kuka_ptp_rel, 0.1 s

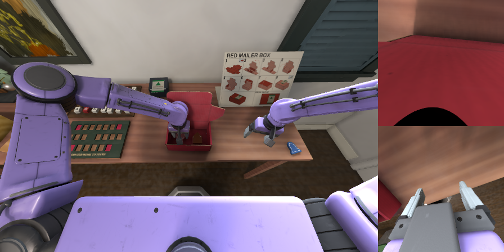R joints 160 21 -7 131 -30 -30 40, 390 -315 834, 7 0 -100, -23 -97 -2, 85. L joints 112 18 52 108 -65 -63 93, 432 43 767, 7 -1 -100, -12 -99 0, 56. Torso joints 661. Base. Head 0 58. Camera 119 0 1362, 53 0 -85, 0 -100 0

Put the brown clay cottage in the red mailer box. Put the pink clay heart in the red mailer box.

R: PTP_REL {A1 0.91, A2 2.48, A3 -4.01, A4 -2.05, A5 0.01, A6 -0.81, A7 -2.41}
L: PTP_REL {A1 -0.11, A2 -0.04, A3 -0.11, A4 -0.08, A5 -0.15, A6 0.15, A7 -0.04}
L: GRIP(51.0)
